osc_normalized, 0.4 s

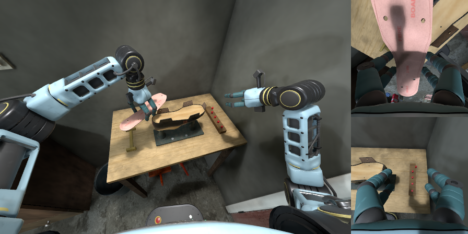R 510 -305 264, 74 18 -64, 24 -97 0, 69, tips 19 -42 131, 19 43 131, -19 43 131, -19 -43 131. L 494 100 226, -1 1 -100, -65 -76 0, 60, tips 19 38 131, 19 -38 131, -19 -36 131, -19 34 131. Base. Head -5 49. Camera 132 -7 596, 66 -5 -75, -8 -100 0

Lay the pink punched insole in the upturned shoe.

[0.000, -0.003, -0.001, 0.000, 0.000, 0.000, -0.24, 0.000, 0.000, 0.000, 0.000, 0.000, 0.000, 0.000, 0.000, 0.000, 0.000, 0.000, 0.000, 0.067, -0.390, -0.051, -0.001, -0.009, -0.444, 0.19, 0.000, 0.000, 0.000, 0.000, 0.000, 0.000, 0.000, 0.000, 0.000, 0.000, 0.000, 0.000, 0.000, 0.000, 0.000, 0.000, 0.000]
